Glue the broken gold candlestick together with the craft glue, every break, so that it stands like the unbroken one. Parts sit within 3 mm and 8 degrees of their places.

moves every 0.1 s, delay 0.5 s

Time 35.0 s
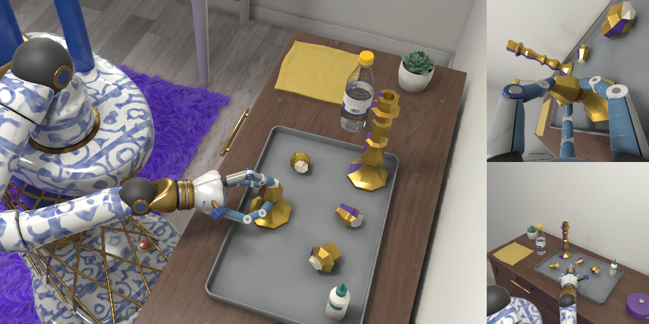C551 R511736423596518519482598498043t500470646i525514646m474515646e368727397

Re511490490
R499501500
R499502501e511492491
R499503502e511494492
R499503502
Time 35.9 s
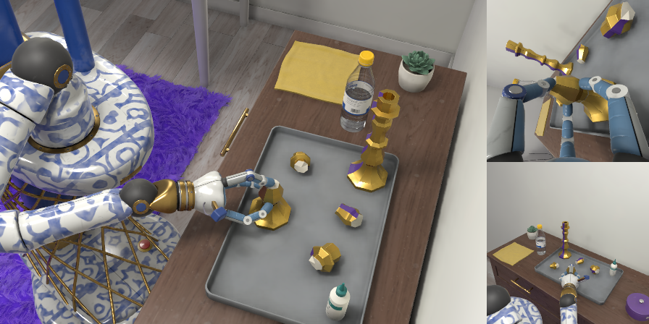C551 R511736423596518519482598498043t500470646i525514646m474515646e368726396

R499503501
hold
Ri497497499m507493497
hold
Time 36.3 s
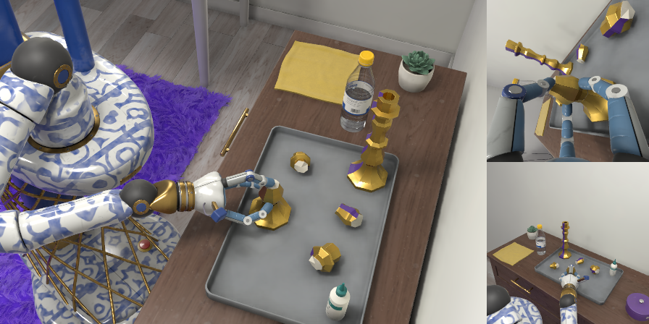C551 R511736423597518519482598498043t500469646i525513646m474514646e368725396

hold
R499500501
R499499500
R499498500t499512496
R499498501
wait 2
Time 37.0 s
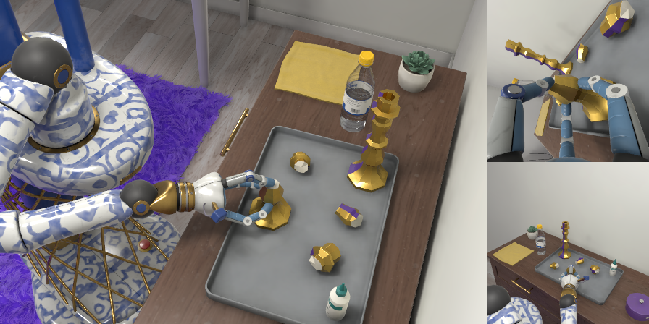C551 R511737423597518519482598498043t500468646i525512646m474512646e368726396

R499502502
R499503501
R498504501
R498503501t500510497i496496498m508491496
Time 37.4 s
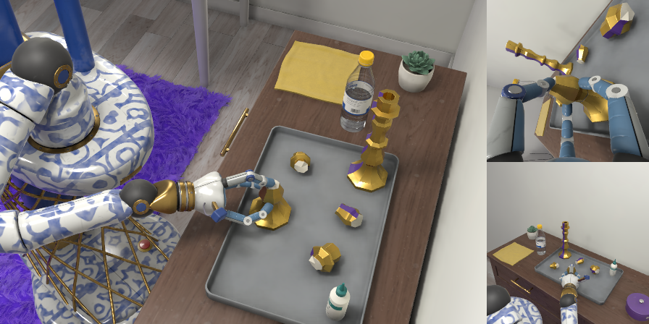C551 R511736423596518519482598498043t500469646i525513646m474514646e368725396

R499504502
hold
R499503501
hold
